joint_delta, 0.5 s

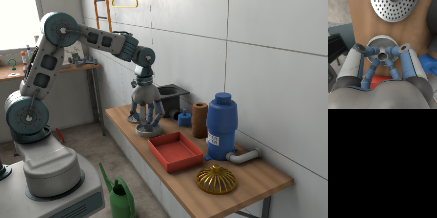R joints -88 98 23 97 0 59 44, 462 94 41, 0 0 -100, 59 -81 0, 27, tips 0 -23 157, 24 0 157, 0 24 157, -23 0 157. Torso joints 528. Base. Camera -103 -670 484, 60 70 -38, 75 -66 -4

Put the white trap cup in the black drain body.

R528470451462501587504485t500511494i482500491m500481491r517500492 B500500500
